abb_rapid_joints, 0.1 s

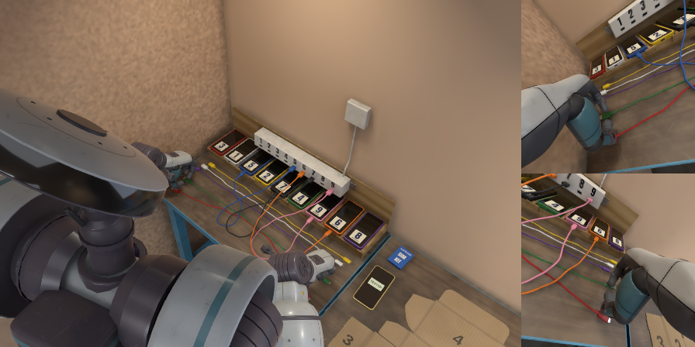R joints -2 19 -16 130 -17 -87 50, 459 -226 29, 4 -3 -100, 87 -49 5, 3, tips 25 41 132, 27 74 134, 9 54 92. L joints 16 19 4 105 25 -71 -6, 645 336 31, 5 -1 -100, -99 14 -5, 9, tips 24 -37 133, 26 -78 136, 8 -54 93. Torso joints 554. Base. Camera -198 -361 1177, 62 29 -72, 41 -91 -1
T_ROB_R: MoveAbsJ [-1.9,18.9,-15.8,129.8,-16.6,-87.0,49.8], vmax, fine, tool0;
T_ROB_R: g_MoveTo 2.8;
T_ROB_R: Set_thumb [24.5,40.8,131.9];
T_ROB_R: Set_index [26.9,73.7,133.6];
T_ROB_R: Set_middle [8.7,54.2,92.2];
T_ROB_L: MoveAbsJ [16.1,19.4,3.8,104.6,24.6,-71.2,-6.3], vmax, fine, tool0;
T_ROB_L: g_MoveTo 9.4;
T_ROB_L: Set_thumb [23.9,-36.5,133.2];
T_ROB_L: Set_index [26.4,-78.4,135.6];
T_ROB_L: Set_middle [7.9,-54.3,93.0];
Set_torso [553.9];
Set_base [0.0,0.0,0.0];

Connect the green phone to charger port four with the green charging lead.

T_ROB_R: MoveAbsJ [-1.9,18.9,-15.8,129.8,-16.6,-86.9,49.8], vmax, fine, tool0;
T_ROB_R: g_MoveTo 3.2;
T_ROB_R: Set_thumb [24.2,40.2,132.9];
T_ROB_R: Set_index [26.5,75.3,135.2];
T_ROB_L: MoveAbsJ [16.1,19.4,3.8,104.4,24.6,-71.1,-6.3], vmax, fine, tool0;
T_ROB_L: g_MoveTo 9.3;
T_ROB_L: Set_thumb [24.3,-36.6,133.0];
T_ROB_L: Set_index [26.1,-78.5,135.6];
T_ROB_L: Set_middle [8.9,-54.3,93.0];
